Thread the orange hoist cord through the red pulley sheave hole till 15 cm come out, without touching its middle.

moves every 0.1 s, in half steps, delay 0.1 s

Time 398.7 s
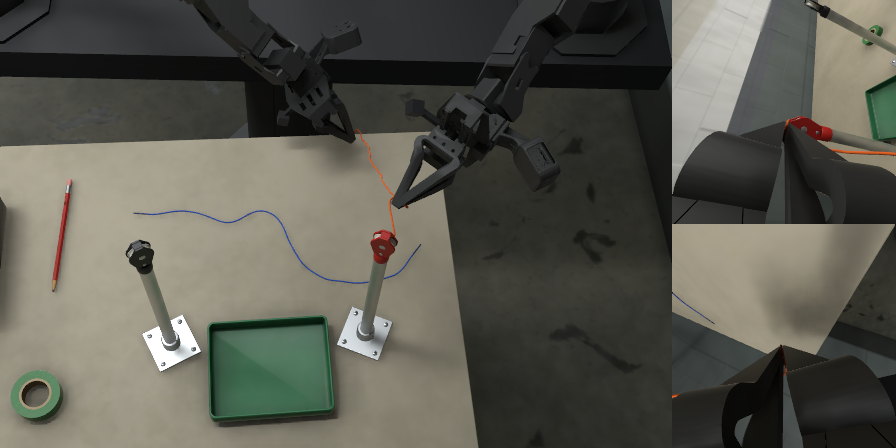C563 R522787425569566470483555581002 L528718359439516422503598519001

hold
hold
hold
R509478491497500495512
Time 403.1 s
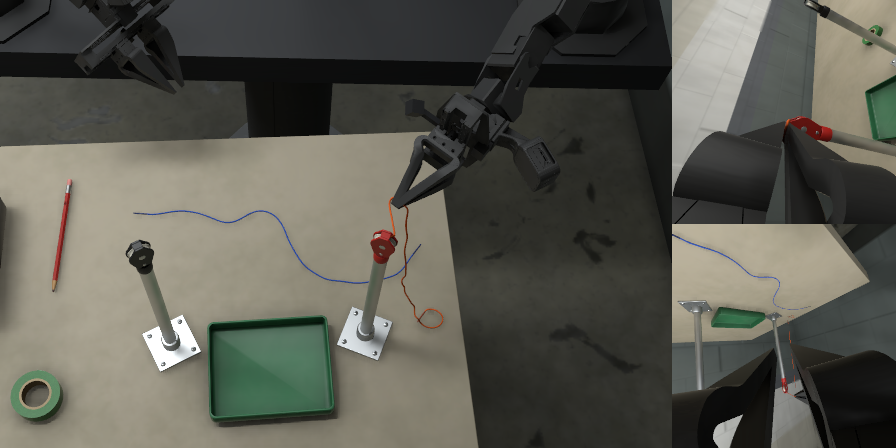C563 R462752421569544443564501577014 L528718359439516422503598519001

hold
hold
hold
hold
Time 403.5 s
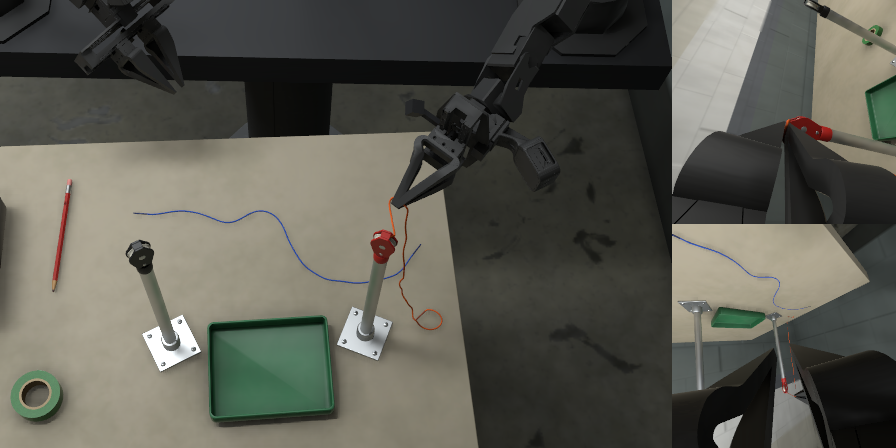C563 R462752421569544443564501577014 L528718359439516422503598519001

hold
hold
hold
hold
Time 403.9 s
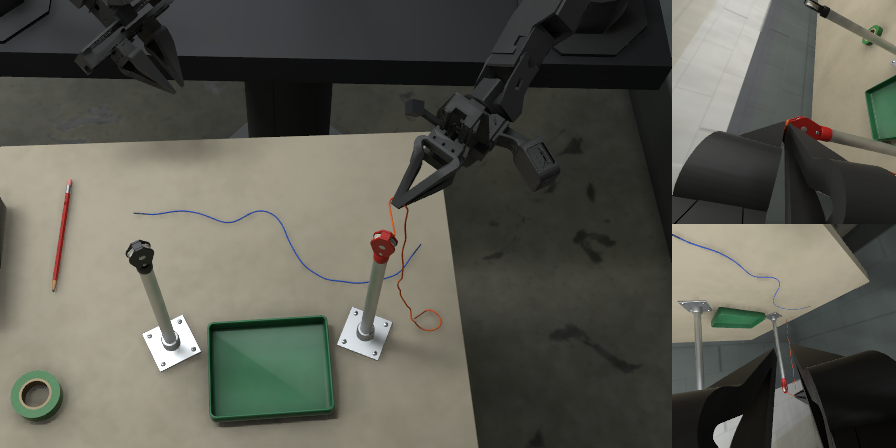C563 R462752421569544443564501577014 L528718359439516422503598519001

hold
hold
hold
hold
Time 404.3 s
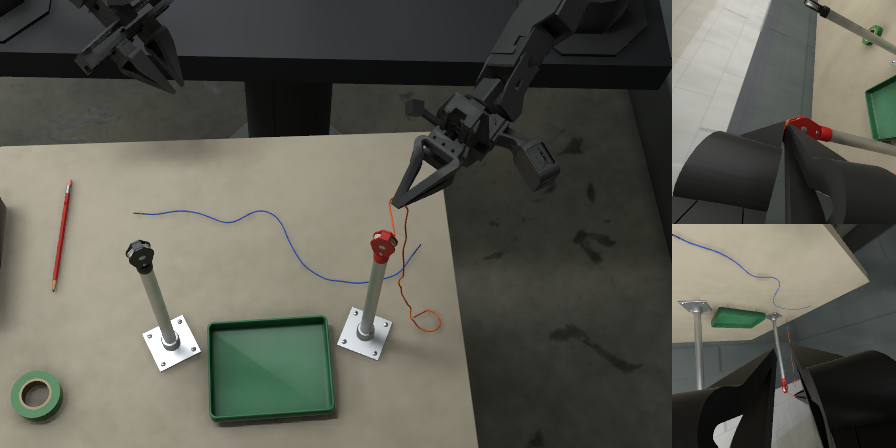C563 R462752421569544443564501577014 L528718359439516422503598519001

hold
hold
hold
hold
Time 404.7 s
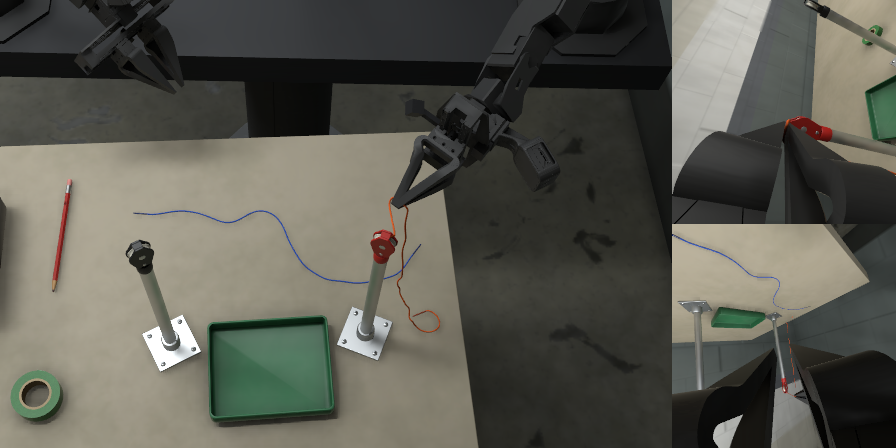C563 R462752421569544443564501577014 L528718359439516422503598519001

hold
hold
hold
hold
